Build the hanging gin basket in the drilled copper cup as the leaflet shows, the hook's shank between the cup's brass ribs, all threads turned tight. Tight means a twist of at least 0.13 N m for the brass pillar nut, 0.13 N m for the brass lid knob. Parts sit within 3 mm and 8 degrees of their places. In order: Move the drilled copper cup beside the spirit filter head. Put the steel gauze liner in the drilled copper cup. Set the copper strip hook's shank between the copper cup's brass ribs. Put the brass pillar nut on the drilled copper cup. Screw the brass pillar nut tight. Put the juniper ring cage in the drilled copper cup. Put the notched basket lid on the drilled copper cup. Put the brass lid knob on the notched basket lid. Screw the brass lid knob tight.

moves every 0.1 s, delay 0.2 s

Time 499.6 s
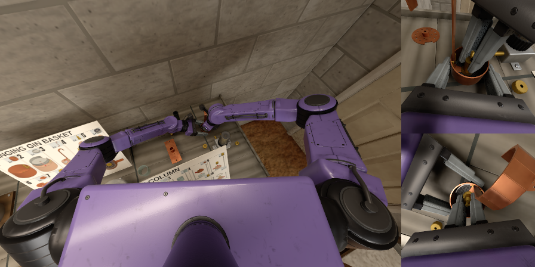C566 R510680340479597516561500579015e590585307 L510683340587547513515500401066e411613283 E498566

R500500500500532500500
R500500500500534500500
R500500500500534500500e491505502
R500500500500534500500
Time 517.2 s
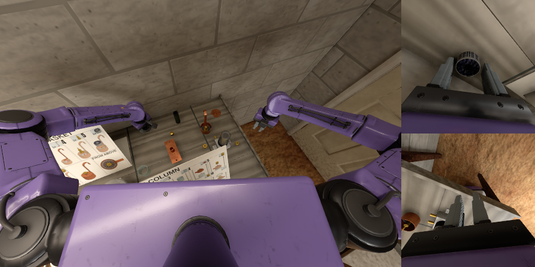C566 R578659330500600500586500448021e630573272 L417683342485598512440500420052e388575284 E498566

hold
L500500500500500500495
hold
L500499500500500500495
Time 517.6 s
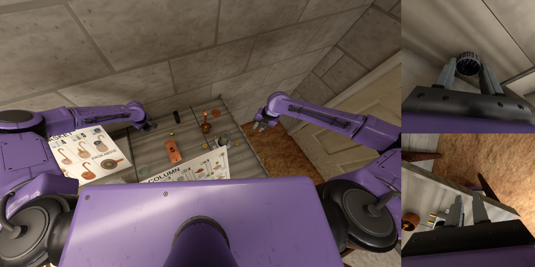C566 R578659330500600500586500448021e630573272 L417683342485598512440500420046e388575284 E498566

hold
L500498500500500500504
L500495499
L501489499
L502480498
L502475498e492490492
L503474498
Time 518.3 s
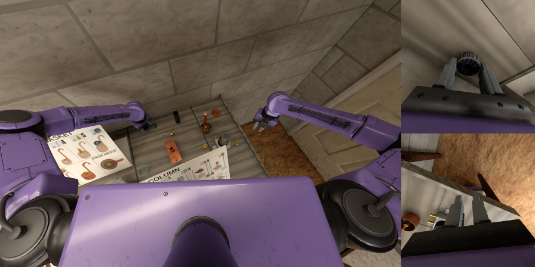C566 R578659330500600500586500448021e630573272 L418682341485598512440500420046e387574283 E498566

L502479498
L502487499
hold
hold
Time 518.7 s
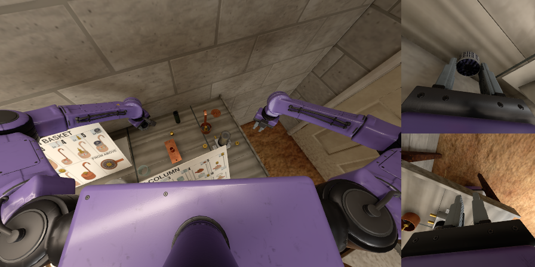C566 R578659330500600500586500448021e630573272 L418674341485598512440500420046e385571281 E498566

hold
L503492500
L508483499500502500500
L521469498500505500500
